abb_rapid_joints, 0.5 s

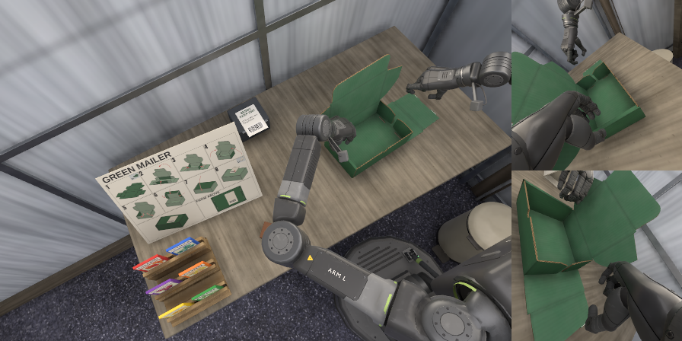R joints 80 61 -92 99 79 -34 -9, 538 -248 105, 23 -3 -97, 67 73 14, 27, tips 16 18 108, 16 76 109, 7 43 74, -10 41 65, -22 39 59. L joints 72 34 -73 82 98 -65 -42, 509 81 114, 0 -1 -100, -13 99 -1, 28, tips 15 -31 124, 21 -75 125, 4 -74 125, -12 -70 122, -27 -87 109. Torso joints 343. Base. Camera 178 430 1008, 39 -8 -92, -44 -89 -11
T_ROB_R: MoveAbsJ [80.0,60.8,-91.9,98.9,78.7,-33.7,-9.2], vmax, fine, tool0;
T_ROB_R: g_MoveTo 27.2;
T_ROB_R: Set_thumb [15.7,17.6,108.3];
T_ROB_R: Set_index [15.9,76.4,109.0];
T_ROB_R: Set_middle [6.5,43.2,73.7];
T_ROB_R: Set_ring [-9.7,40.7,65.0];
T_ROB_R: Set_little [-21.5,39.2,58.6];
T_ROB_L: MoveAbsJ [72.3,33.9,-72.5,82.3,98.1,-65.5,-41.7], vmax, fine, tool0;
T_ROB_L: g_MoveTo 28.3;
T_ROB_L: Set_thumb [15.3,-30.9,124.2];
T_ROB_L: Set_index [20.7,-74.6,125.3];
T_ROB_L: Set_middle [3.8,-73.8,125.0];
T_ROB_L: Set_ring [-12.0,-69.5,121.5];
T_ROB_L: Set_little [-27.0,-86.9,109.4];
Set_torso [343.0];
Set_base [0.0,0.0,0.0];

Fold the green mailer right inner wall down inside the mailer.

T_ROB_R: MoveAbsJ [78.1,62.7,-90.9,93.5,87.6,-32.2,-21.8], vmax, fine, tool0;
T_ROB_R: g_MoveTo 29.1;
T_ROB_R: Set_thumb [15.7,16.3,107.1];
T_ROB_R: Set_index [16.2,77.7,107.7];
T_ROB_R: Set_middle [6.3,43.3,74.8];
T_ROB_R: Set_ring [-9.7,40.5,66.1];
T_ROB_R: Set_little [-21.6,39.5,59.1];
T_ROB_L: MoveAbsJ [74.2,36.0,-77.3,93.2,82.5,-56.2,-7.1], vmax, fine, tool0;
T_ROB_L: g_MoveTo 22.4;
T_ROB_L: Set_thumb [15.4,-29.2,124.3];
T_ROB_L: Set_index [20.7,-65.7,125.2];
T_ROB_L: Set_middle [3.8,-66.0,124.9];
T_ROB_L: Set_ring [-12.0,-65.5,121.5];
T_ROB_L: Set_little [-27.9,-81.2,109.4];
Set_base [0.1,0.1,0.0];
